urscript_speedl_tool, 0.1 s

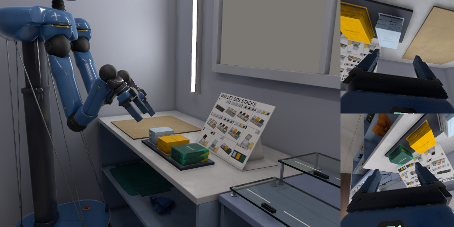R -120 294 1336, 62 78 -1, 16 -12 98, 94. L -113 339 1614, 53 80 27, -45 0 89, 93. Base. Camera 513, 0 21 98, 100 -1 0

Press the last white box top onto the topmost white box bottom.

speedl(in_tool([-0.008, -0.005, 0.003, 0.00, 0.00, 0.00]), a=5) # right
rq_move(0) # right
speedl(in_tool([0.001, 0.003, -0.009, 0.00, 0.00, 0.00]), a=5) # left
rq_move(2) # left
set_base([0.000, 0.000, 0.00])
